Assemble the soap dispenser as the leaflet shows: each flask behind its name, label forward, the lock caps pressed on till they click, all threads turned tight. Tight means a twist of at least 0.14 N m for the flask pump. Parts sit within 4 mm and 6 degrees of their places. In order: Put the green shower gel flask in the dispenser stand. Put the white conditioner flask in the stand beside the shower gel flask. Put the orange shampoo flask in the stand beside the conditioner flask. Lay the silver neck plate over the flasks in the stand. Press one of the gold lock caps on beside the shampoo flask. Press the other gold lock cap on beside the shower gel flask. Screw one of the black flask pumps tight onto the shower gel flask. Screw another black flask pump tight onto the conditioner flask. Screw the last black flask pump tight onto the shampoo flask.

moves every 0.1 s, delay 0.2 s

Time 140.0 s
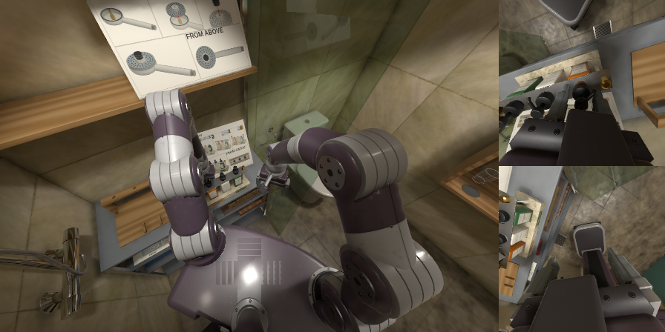C554 R524656333500600499594499465094e540549287 L450686355500600499400500495045e454562336

hold
L501499499501500500460
L501499499501500500460
L501499499500500500466
hold
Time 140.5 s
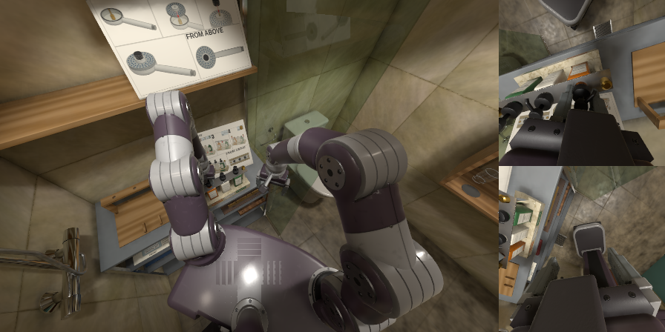C554 R524656333500600499594499465094e540549287 L450686355500600499400500495032e454562336

hold
hold
L501500499500516500500
L501501499500533500500
L501501499500545500500
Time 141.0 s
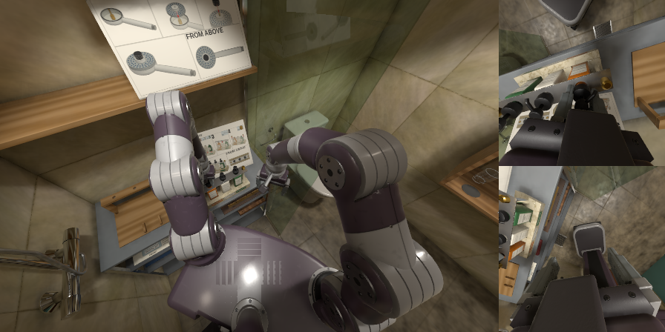C554 R524656333500600499594499465094e540549287 L450686355500600499400500497032e454562336

L501501499500552500500
L501501499500556500500
L500501499500557500500
L500501499500557500500
L500501499500557500500
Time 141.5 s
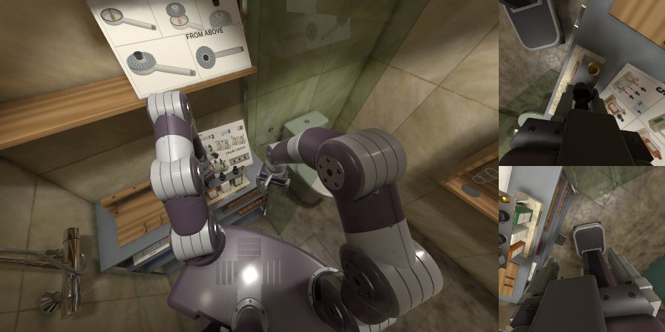C554 R524656333500600499594499465094e540549287 L450686355500600499435501576032e454563336

L500501499500557500500
L500501498500557500500
L500501498501557500500
L500501499501557500500
L500501499500557500500
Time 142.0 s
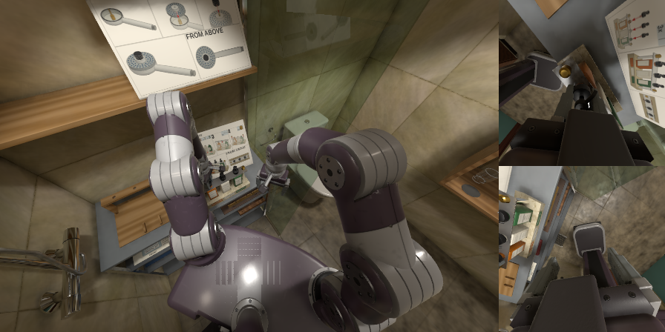C554 R524656333500600499594499465094e540549287 L450686355500600499542500591032e454563336

L500501499500557500500
L500501499501557500500
L500501499501557500500
L500501499501557501500
L500501500501557501500
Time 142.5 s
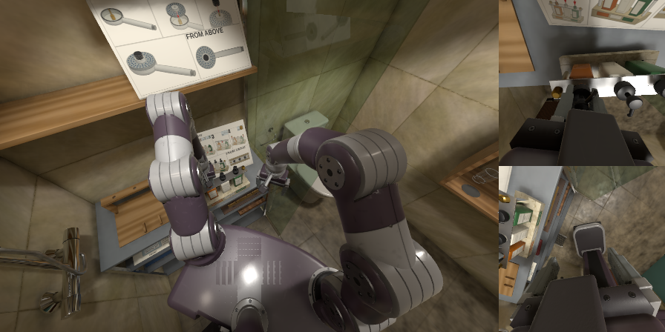C554 R524656333500600499594499465094e540549287 L450687355501600499600499509032e454563336

L499501500500557500500
L499501500500557500500
L500501500501557500500
L500501500501557500500
L500501500501557500500
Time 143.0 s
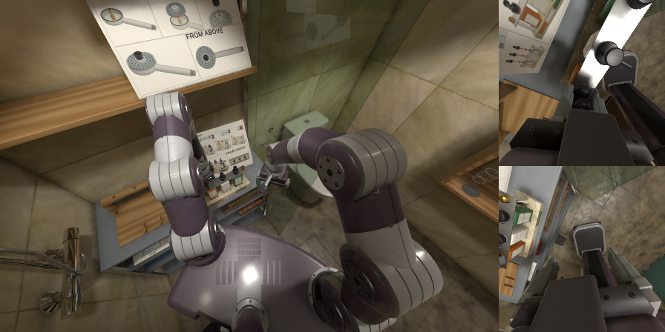C554 R524656333500600499594499465094e540549287 L449687355501600499558499419032e454563336

L500501500501557500500
L500501500501557500500
Re500501500 L500501500501557500500e499500504
L500501500501557500500
L501501500501555500500
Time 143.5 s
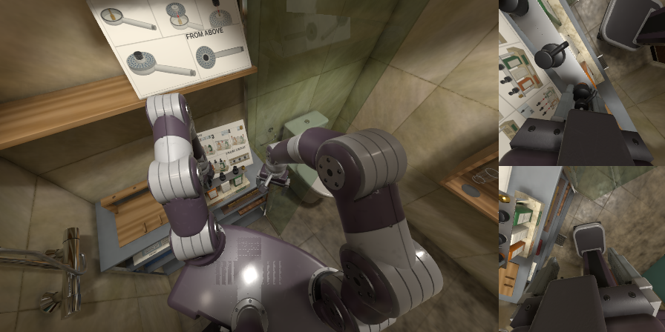C554 R524656333500600499594499465094e540549287 L449687355501600498459499409032e453564336

L501501500501547500500
L500501500501536500500
L500501499501520500500
L500501499501508500500
hold
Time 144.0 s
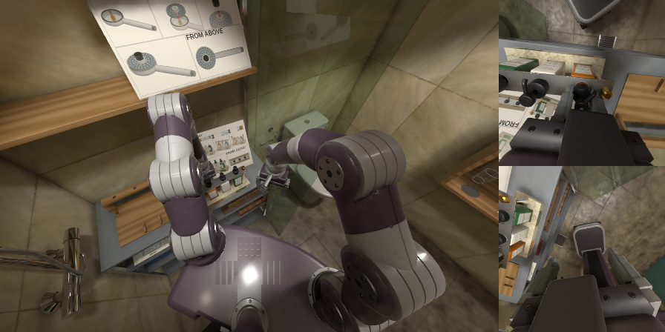C554 R524656333500600499594499465094e540549287 L449687355500600498409500458032e454564336

hold
L500501500500499500513
hold
L501500499501500500500
hold
